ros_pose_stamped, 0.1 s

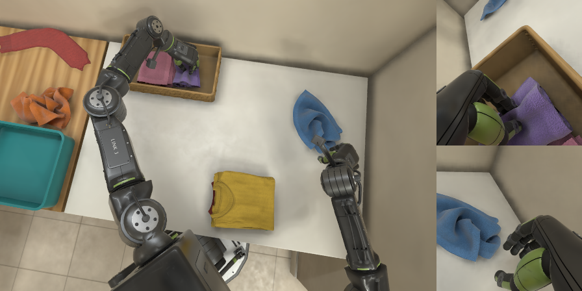R 576 74 142, 1 16 -99, 100 -9 0, 32, tips 15 23 125, 21 71 125, 4 71 125, -13 71 122, -28 73 109. L 398 623 39, -1 0 -100, -71 70 1, 9, tips 16 -29 124, 22 -53 127, 5 -52 127, -12 -47 121, -28 -52 110. Base. Camera 227 179 897, 11 16 -98, 82 -58 0
right_pose: {position: {x: 0.5761, y: 0.0742, z: 0.1417}, orientation: {x: -0.737, y: -0.671, z: -0.060, w: 0.056}}
right_gripper: {position: 0.0325}
right_thumb: {thumb_x: 0.0151, thumb_y: 0.0232, thumb_z: 0.1245}
right_index: {index_x: 0.0208, index_y: 0.0707, index_z: 0.1253}
right_middle: {middle_x: 0.0044, middle_y: 0.0707, middle_z: 0.1254}
right_ring: {ring_x: -0.0127, ring_y: 0.0710, ring_z: 0.1219}
right_little: {little_x: -0.0277, little_y: 0.0729, little_z: 0.1091}
left_pose: {position: {x: 0.3982, y: 0.6233, z: 0.0390}, orientation: {x: 0.387, y: -0.922, z: -0.005, w: 0.005}}
left_gripper: {position: 0.0086}
left_thumb: {thumb_x: 0.0159, thumb_y: -0.0293, thumb_z: 0.1236}
left_index: {index_x: 0.0217, index_y: -0.0533, index_z: 0.1265}
left_middle: {middle_x: 0.0052, middle_y: -0.0523, middle_z: 0.1273}
left_ring: {ring_x: -0.0122, ring_y: -0.0474, ring_z: 0.1207}
left_little: {little_x: -0.0284, little_y: -0.0522, little_z: 0.1099}
base: {forward: 0.0000, left: 0.0000, turn_left: 0.000}

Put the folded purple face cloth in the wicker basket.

right_pose: {position: {x: 0.5763, y: 0.0742, z: 0.1416}, orientation: {x: -0.737, y: -0.671, z: -0.059, w: 0.056}}
right_gripper: {position: 0.0329}
right_thumb: {thumb_x: 0.0154, thumb_y: 0.0231, thumb_z: 0.1248}
right_middle: {middle_x: 0.0044, middle_y: 0.0711, middle_z: 0.1251}
right_ring: {ring_x: -0.0127, ring_y: 0.0704, ring_z: 0.1219}
right_little: {little_x: -0.0276, little_y: 0.0729, little_z: 0.1091}
left_pose: {position: {x: 0.3996, y: 0.6221, z: 0.0373}, orientation: {x: 0.387, y: -0.922, z: -0.003, w: 0.004}}
left_gripper: {position: 0.0459}
left_thumb: {thumb_x: 0.0153, thumb_y: -0.0119, thumb_z: 0.1246}
left_index: {index_x: 0.0212, index_y: -0.0817, index_z: 0.1266}
left_middle: {middle_x: 0.0043, middle_y: -0.0790, middle_z: 0.1268}
left_ring: {ring_x: -0.0139, ring_y: -0.0828, ring_z: 0.1224}
left_little: {little_x: -0.0280, little_y: -0.0815, little_z: 0.1106}
base: {forward: 0.0001, left: -0.0001, turn_left: 0.000}
